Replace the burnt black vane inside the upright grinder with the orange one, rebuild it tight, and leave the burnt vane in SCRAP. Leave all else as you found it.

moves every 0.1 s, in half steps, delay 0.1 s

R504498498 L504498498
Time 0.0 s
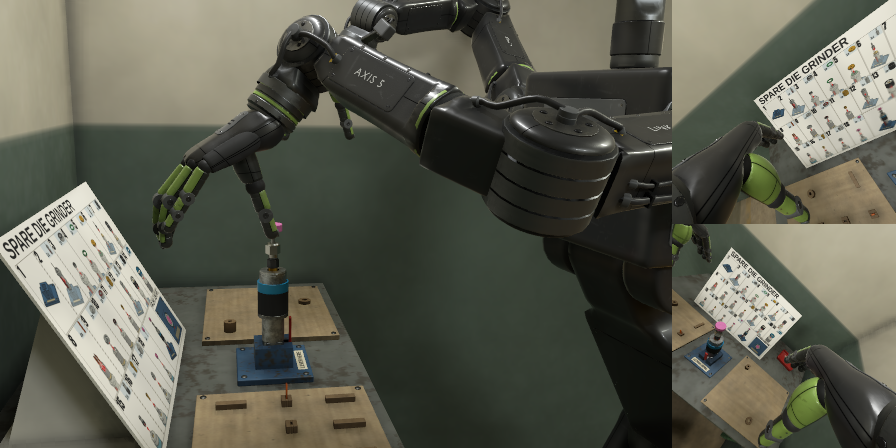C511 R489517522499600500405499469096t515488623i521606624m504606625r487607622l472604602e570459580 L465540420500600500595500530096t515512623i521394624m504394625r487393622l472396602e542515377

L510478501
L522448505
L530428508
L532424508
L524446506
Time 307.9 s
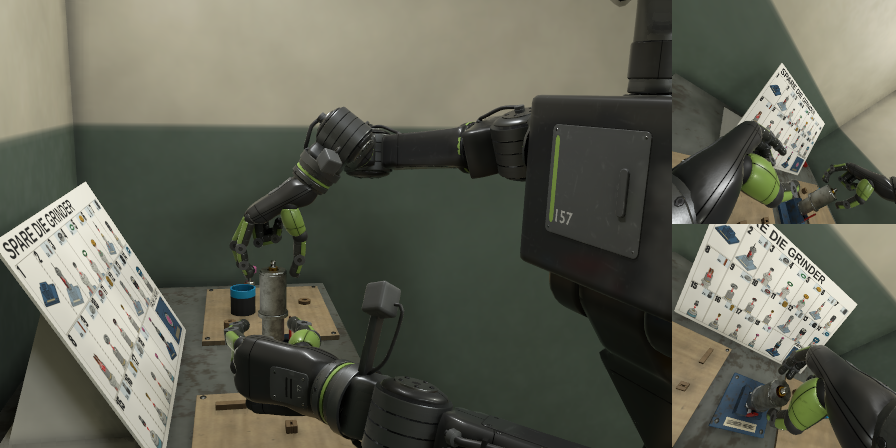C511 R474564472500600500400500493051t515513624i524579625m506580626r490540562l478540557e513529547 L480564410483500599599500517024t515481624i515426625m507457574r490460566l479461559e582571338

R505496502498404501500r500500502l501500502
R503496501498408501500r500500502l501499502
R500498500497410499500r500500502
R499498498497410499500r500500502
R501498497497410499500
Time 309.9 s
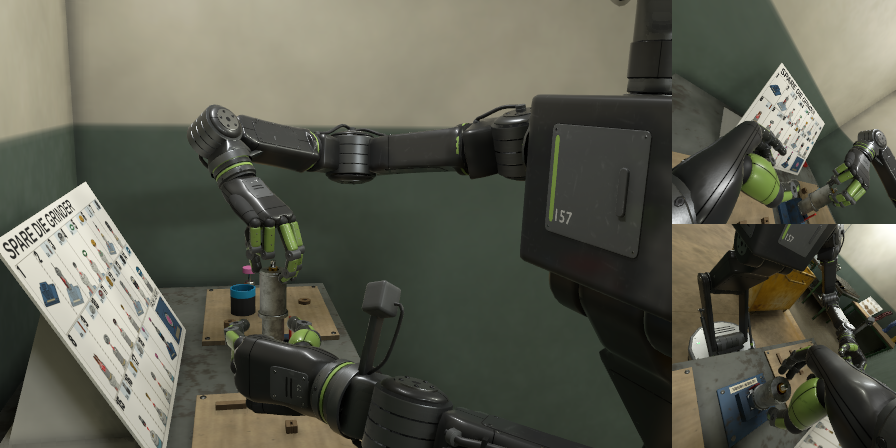C511 R474564472500600500576500435050t515514624i524579625m506580626r490540566l479539559e505529536 L480564410483500599599500517024t515481624i515426625m507457574r490460566l479461559e582571338

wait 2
Rt500505500i500495500m500495500
hold
Rt500505500i500495500m500494500
Rt500504500i500495500m500495500
Rt500504500i500495500m500494500
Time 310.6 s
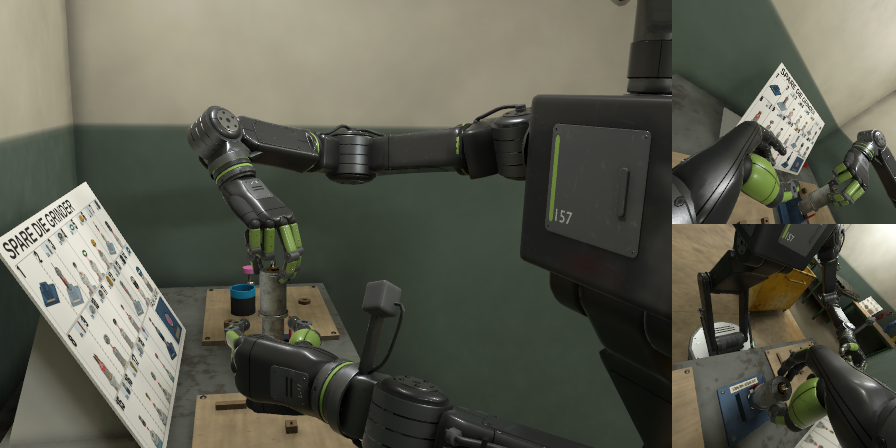C511 R474564472500600500576500435041t515519624i524574625m506575626r490540566l479539559e505530536 L480564410483500599599500517024t515481624i515426625m507457574r490460566l479461559e582571338

Rt500504500i500501500m500494500
Rt500501500m501497500
Rt501512498i499493499m500494498r500500499l500500499
Rt502526493i498485497m500488495r500500497l500500497
Rm499487495l501500497
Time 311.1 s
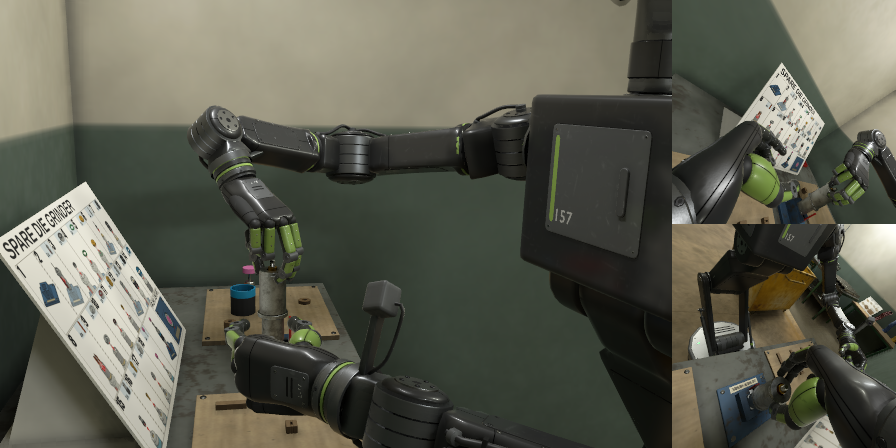C511 R474564472500600500576500435034t515522624i524573625m506570626r490540566l479539559e505530536 L480564410483500599599500517024t515481624i515426625m507457574r490460566l479461559e582571338

Rt503528490i498485496m499486494r500500497
Rr500500497l501501498
Rt503527491l500500498
Rt503528491r500500497l500500498
Rt503528490i499484496m500486494r500500497l500500498
Rt503529490m500485494l500501498
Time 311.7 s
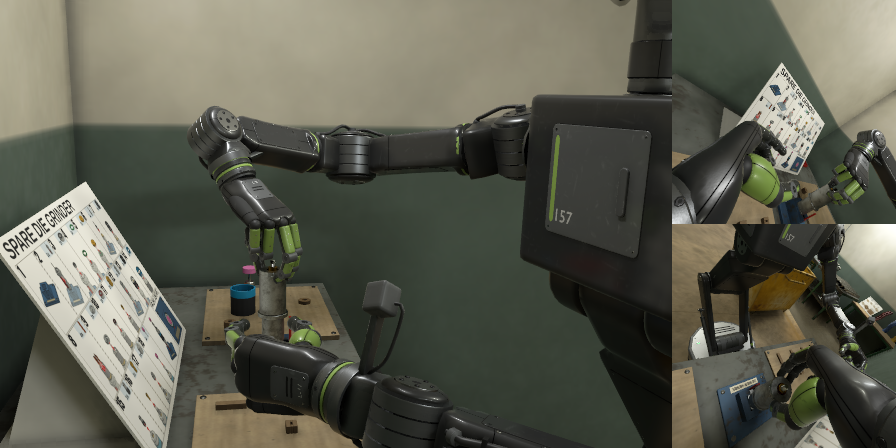C511 R474564472500600500576500435031t515524624i523571625m505569625r490540560l479539555e505530536 L480564410483500599599500517024t515481624i515426625m507457574r490460566l479461559e582571338

Rt503530489r500501498l500501498
Rt503531489i497484495
Ri497483495m500484493r499501498l500501499
R504494500t503532488l500501499
Rt504533487m501483493r499501499
Rt504534487i497482495r500502499
hold
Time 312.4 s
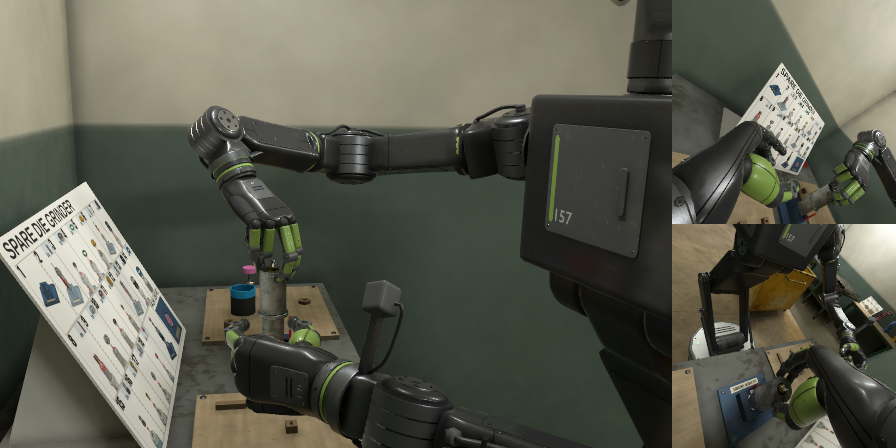C511 R474564472500600501576500435030t515524624i524570625m505569625r490541557l478541551e505530536 L480564410483500599599500517024t515481624i515426625m507457574r490460566l479461559e582571338

Rt504535486m499482493
Rt504537485i497481494m499482492
R504496499500518500500i497480494m500481492
R504496499500542500500t504538484
R503494501501554502500
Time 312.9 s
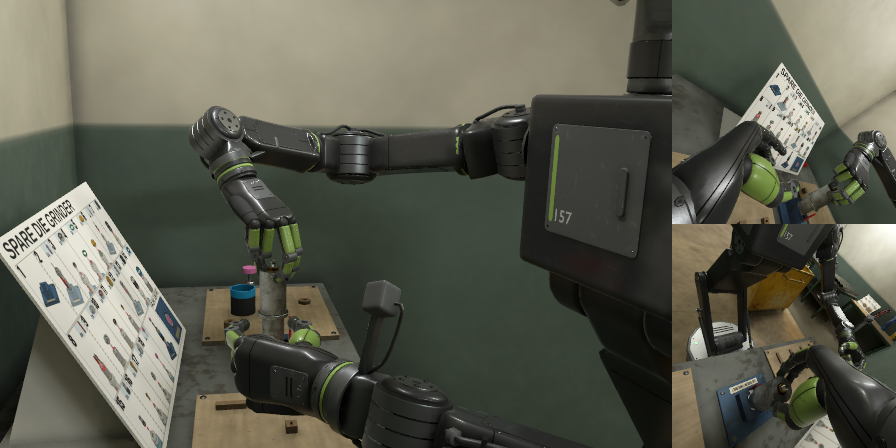C511 R474564472500600501572500431030t515524624i524571625m505569625r490543556l478542551e506530537 L480564410483500599599500517024t515481624i515426625m507457574r490460566l479461559e582571338

R503494501501554502500
R503496501498554501500
R502496499498556501500t508538484m498480491
R502496499501556502500
R502496499501554502500t513538484m498479491
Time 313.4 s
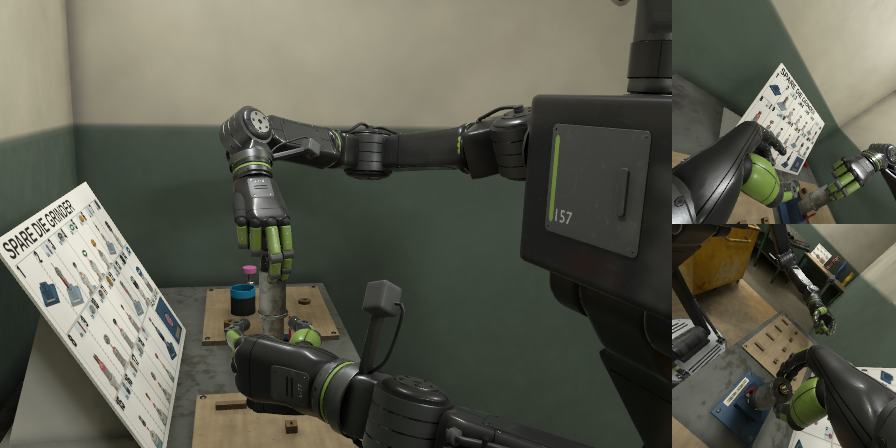C511 R475564472500600500529500404030t509525623i524570625m507571625r490543556l478542551e514529548 L480564410483500599599500517024t515481624i515426625m507457574r490460566l479461559e582571338

R500496500500542500500
R500494500500530500500
R502498499500498500500t516538484
hold
hold
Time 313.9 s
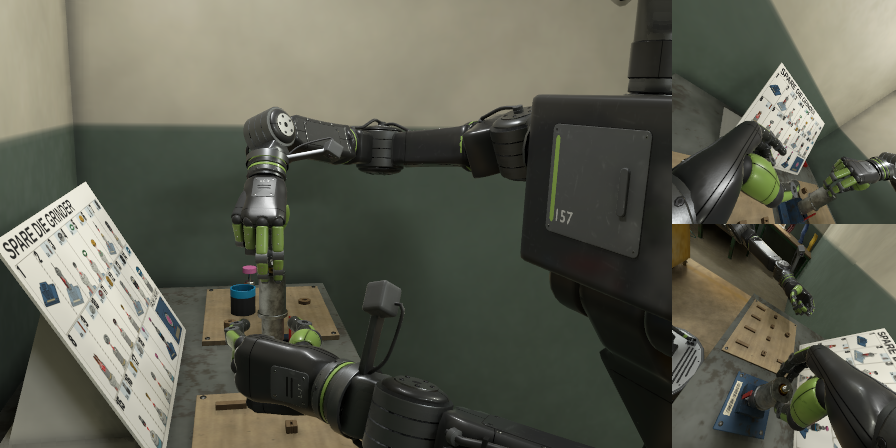C511 R475564472501600500502500400030t509525624i524570625m505570625r490543556l478542551e519528553 L480564410483500599599500517024t515481624i515426625m507457574r490460566l479461559e582571338

hold
hold
R504498499500510500500t515538483i497480493
R504498499500516500500
R504496499501512502500
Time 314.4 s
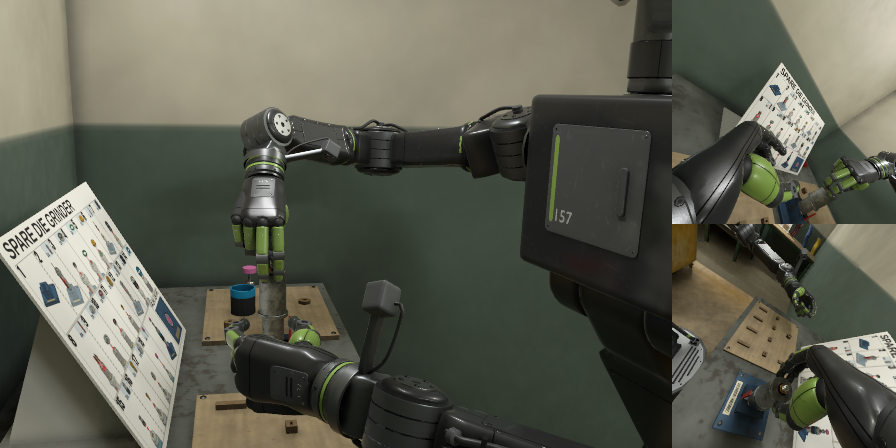C511 R475564472501600500500500400030t511525624i525569625m505570625r490543556l478542551e519528553 L480564410483500599599500517024t515481624i515426625m507457574r490460566l479461559e582571338

hold
R504498499500504500500
Rt516539483
Rt513530489i496485495m500484494
R502496499t505511498i499495499m500495499
Rt500499500i500501500m500501500
Rt500497500i501503500m500503500
Rt501496500i500505500m500505500
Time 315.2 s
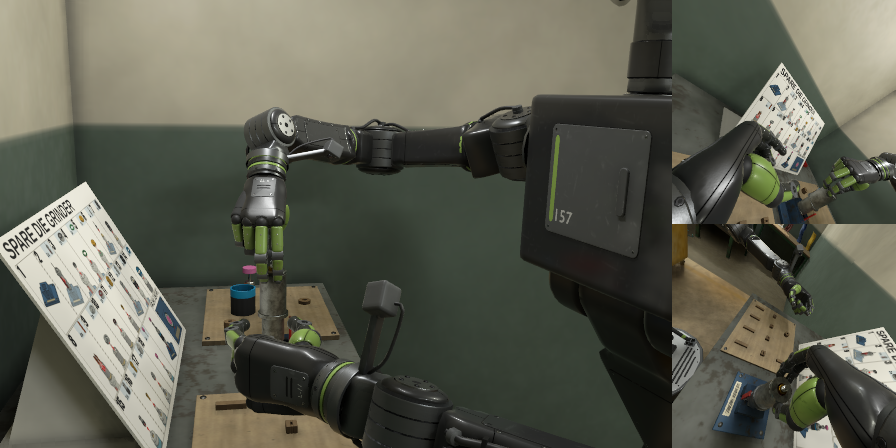C511 R475564472501600500497500400032t510523624i525570625m505571625r490543556l478542551e520528553 L480564410483500599599500517024t515481624i515426625m507457574r490460566l479461559e582571338

Rt503485500i499515500m500514500r500498504l500499501
Rt504488500i499511500m501510500r500499503l501498505
Rt503493500i499505500m501505500r500498507l500499504
Rt502500500l500499503
Rr500500504l500500502
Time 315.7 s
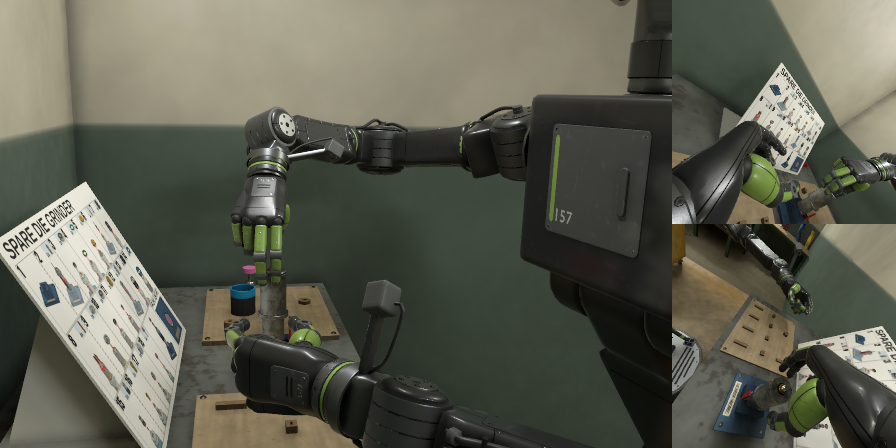C511 R475564472500600500496500400058t514510624i524583625m506583625r490541560l478540555e520528553 L480564410483500599599500517024t515481624i515426625m507457574r490460566l479461559e582571338

Rr500500502
Rr500500502l501500502
hold
Rl500500502
Rr500500501
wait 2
R502460499l501499501
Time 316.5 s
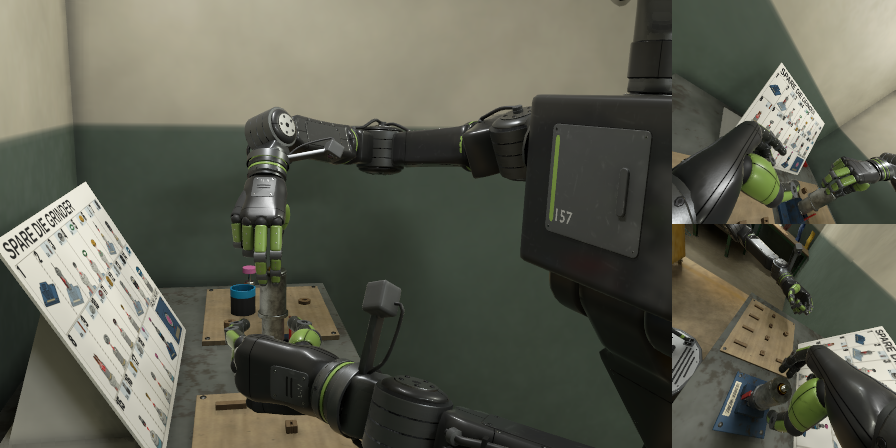C511 R475564472500600500496500400056t514511624i524582625m506583625r490540566l478540559e520528553 L480564410483500599599500517024t515481624i515426625m507457574r490460566l479461559e582571338

R500428506500502500500t501496501i500504500m500504500
R491444532500510500500
R480478562500520500500t500497500
R471500583500526500500
R466512593501528502500
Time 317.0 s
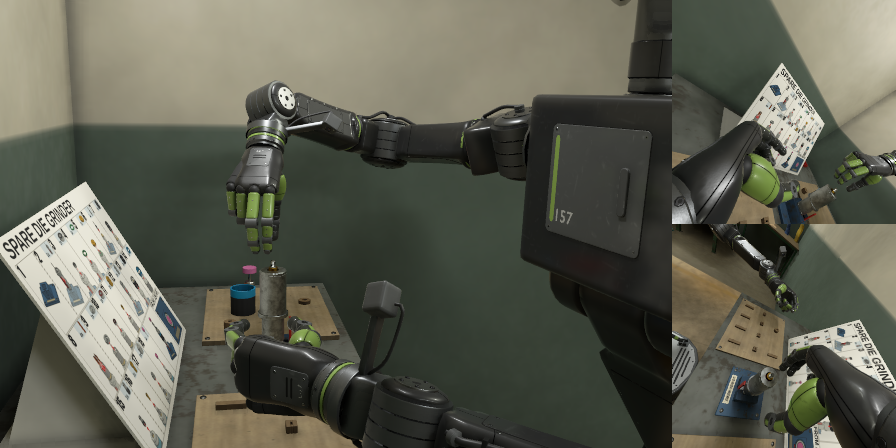C511 R471554482500600500486500401064t515507625i524586625m506586625r490540566l479539560e522524556 L480564410483500599599500517024t515481624i515426625m507457574r490460566l479461559e582571338

R465516596503530501500
R465516596502530499500
R467514595500530500500
R467516595501530502500
R469522590503530501500
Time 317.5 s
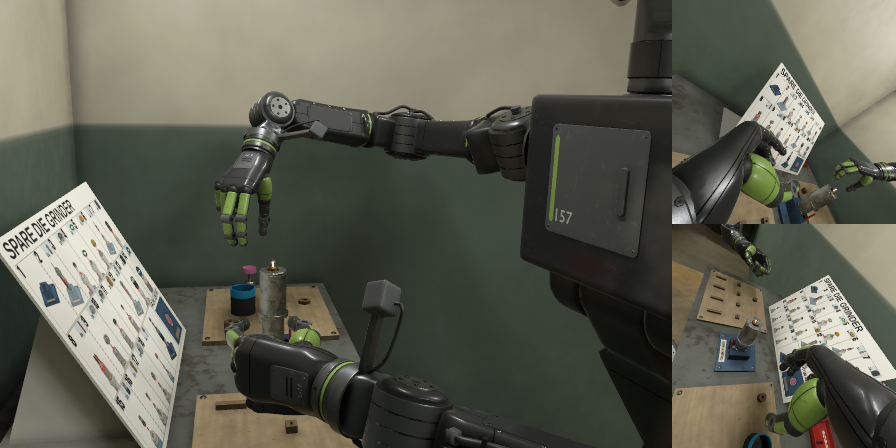C511 R461559509500600499458500409064t515507624i524586625m506586625r490540566l479539560e534521564 L480564410483500599599500517024t515481624i515426625m507457574r490460566l479461559e582571338

R472530580503528501500
R481548559501520502500
R489568537501510502500
R496586517
R501590504
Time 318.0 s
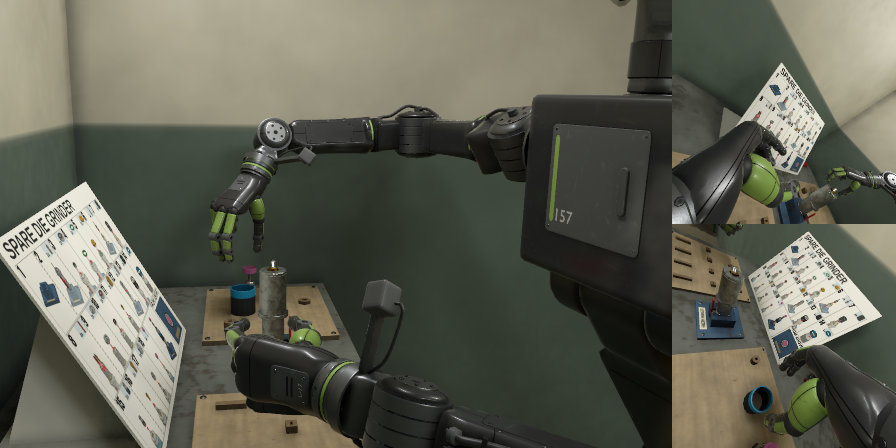C511 R455573526500600500442500418064t515507624i524586625m506586625r490540566l479539560e539520567 L480564410483500599599500517024t515481624i515426625m507457574r490460566l479461559e582571338

R504556499
R504516499
hold
hold
hold
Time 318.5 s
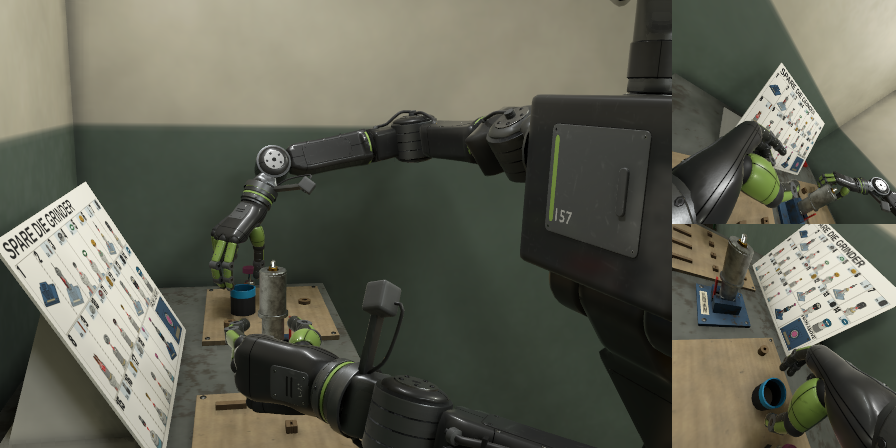C511 R455584526500600500442500418064t515507624i524586625m506586625r490540566l479539560e538522566 L480564410483500599599500517024t515481624i515426625m507457574r490460566l479461559e582571338

hold
R501514497
R503530497
R503536497
R502534499t500506500i500495500m500495500
R504520499
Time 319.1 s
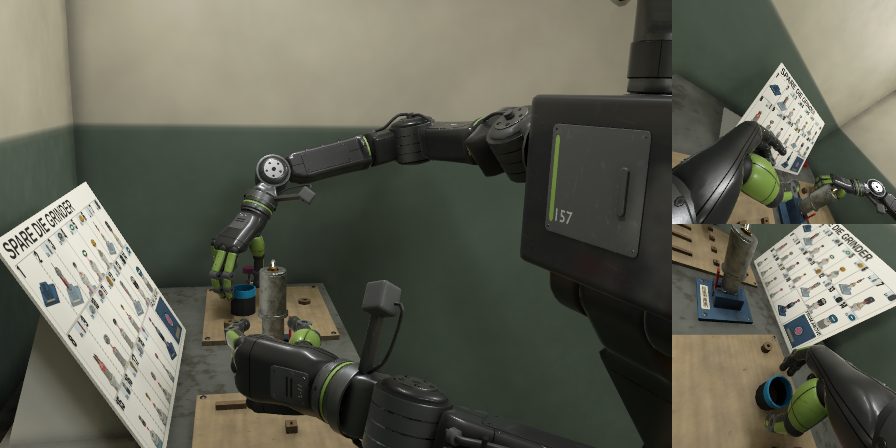C511 R455589526500600500442500418064t515507624i524586625m506586625r490540566l479539560e537523565 L480564410483500599599500517024t515481624i515426625m507457574r490460566l479461559e582571338

R504504499500502500500t500506500i500495500m500495500
Rt500505500i500495500m500495500
Rt500504500i500495500m500495500
R502496499t500504500i500495500m500495500
Rt500504500i500495500m500495500
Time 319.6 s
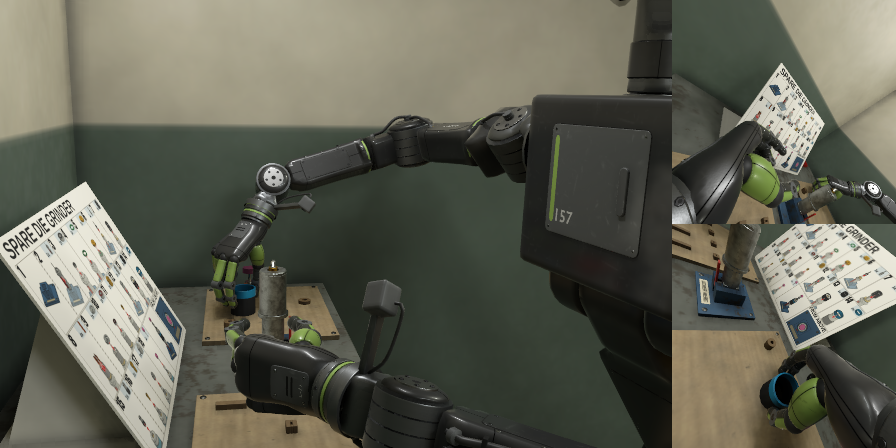C511 R455592526500600500442500419048t515515624i524578625m506578626r490540566l479539560e536524565 L480564410483500599599500517024t515481624i515426625m507457574r490460566l479461559e582571338

Rt500504500i500495500m500495500
Rt500499500i500495500m500495500
Rt500502500i499499500m500499499
Rt501509499i499498500m500497499r500500498l500501498
R502492499t501516497i499496499m500496498r500500497l500500497
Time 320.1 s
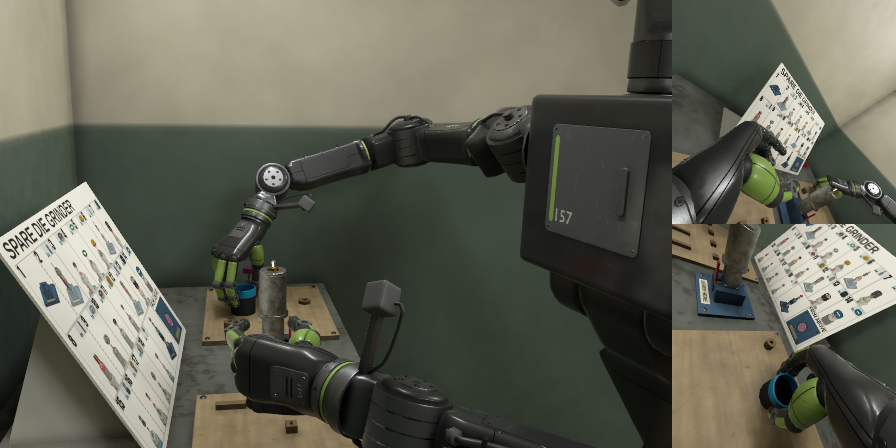C511 R455592526500600500442500419042t515516624i524573625m506573626r490540566l479539560e536524565 L480564410483500599599500517024t515481624i515426625m507457574r490460566l479461559e582571338

R502468499t501516497i499494498m500494498r500500497l501500497
R502444499i499492498m500492498r500500497l501500497
R503432497i499491499r500500497
R504430494r500500497l500500498
R507422484r500500497l500500498
